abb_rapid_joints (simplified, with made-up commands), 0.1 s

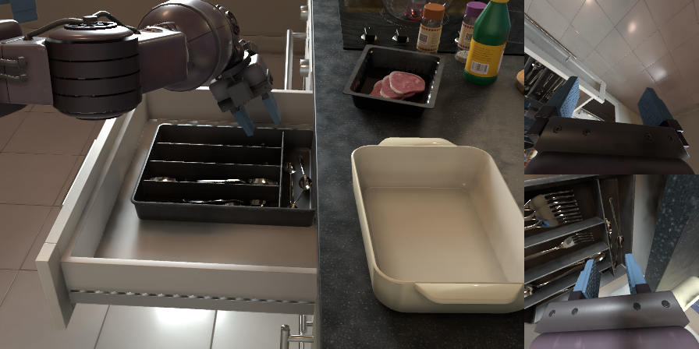R joints 111 73 -87 92 -115 77 -5, 819 -349 122, 32 -36 -88, 74 -48 47, 42. L joints 124 48 -64 123 103 -97 104, 530 -2 276, 0 0 -100, 0 100 0, 94. Torso joints 96. Camera 304 -1110 678, 45 67 -59, 83 -56 1
T_ROB_R: MoveAbsJ [111.3,73.4,-86.6,91.6,-115.3,76.8,-4.8], v10, fine, tool0;
T_ROB_R: g_MoveTo 41.7;
T_ROB_L: MoveAbsJ [123.7,48.2,-63.9,122.8,102.8,-97.5,103.7], v10, fine, tool0;
T_ROB_L: g_MoveTo 94.0;
Set_torso [96.2];

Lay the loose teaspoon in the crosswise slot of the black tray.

T_ROB_R: MoveAbsJ [112.8,74.7,-85.8,95.5,-114.1,80.1,-3.4], v200, fine, tool0;
T_ROB_R: g_MoveTo 69.7;
